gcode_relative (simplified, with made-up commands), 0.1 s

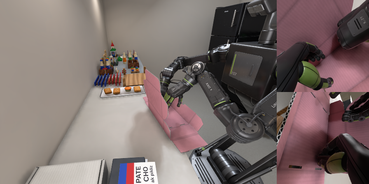R 530 -83 860, 43 -7 -90, 19 98 1, 0, tips 14 42 124, 20 54 125, 4 53 125, -12 53 120, -28 54 108. L 469 28 928, 4 0 -100, -100 -3 -3, 56, tips 16 -14 125, 21 -83 126, 4 -87 125, -12 -91 122, -27 -93 108. Base. Camera 688 617 1312, -6 -90 -44, -99 9 -5

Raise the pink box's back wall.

T2 G91 G1 X-1.7 Y1.3 Z3.7 A-0.4 B-0.5 C-1.4 S71.7
